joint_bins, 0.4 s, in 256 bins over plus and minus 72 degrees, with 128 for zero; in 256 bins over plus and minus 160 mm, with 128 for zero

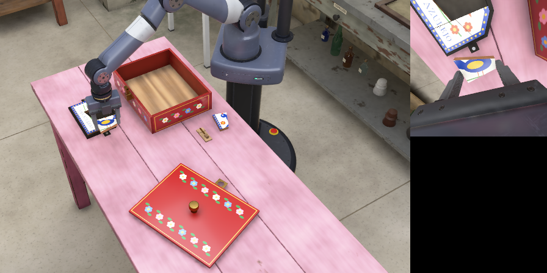R joints 43 64 54 1 61 -77, 502 -411 81, 3 0 -100, -55 84 -2, 68. Torso joints 545. Base. Camera 1728 186 1363, -68 -14 -72, -19 98 -1

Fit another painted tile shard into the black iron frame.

135 125 135 128 120 174 135 128 128 128 128
